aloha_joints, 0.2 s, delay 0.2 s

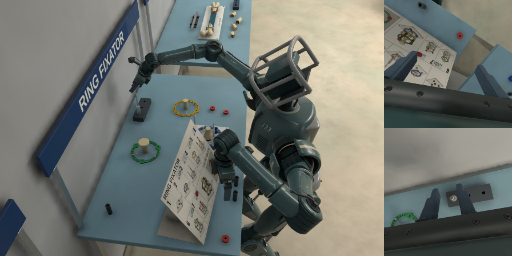R joints 120 48 -123 66 -87 59 34, 658 -442 209, 56 -17 -81, -29 -96 0, 32. L joints 142 63 -106 114 -56 108 -127, 334 279 296, 0 0 -100, 0 100 0, 110. Torso joints 352. Base. Camera 503 971 1245, -7 -72 -69, -99 13 -3
[2.482, 1.091, -1.854, 1.983, -0.972, 1.889, -2.210, 1.00, 2.089, 0.845, -2.148, 1.148, -1.524, 1.022, 0.586, 0.29, 0.352, 0.000, 0.000, 0.000]

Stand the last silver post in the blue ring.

[2.481, 1.091, -1.854, 1.983, -0.972, 1.889, -2.210, 1.00, 2.055, 0.851, -2.151, 1.158, -1.535, 0.991, 0.601, 0.29, 0.352, 0.000, 0.000, 0.000]
